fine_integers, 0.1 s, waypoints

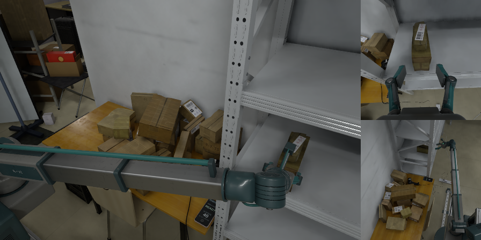R 471 -959 457, 86 -1 -51, -1 -100 0, 70. Base. Camera -160 -1006 1053, 68 46 -58, 54 -84 -3
47059,-95912,45666,27216,-132,15535,7020,0,0,0

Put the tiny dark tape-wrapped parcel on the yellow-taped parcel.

40169,-95692,45949,27233,-110,15543,7019,-20,20,0
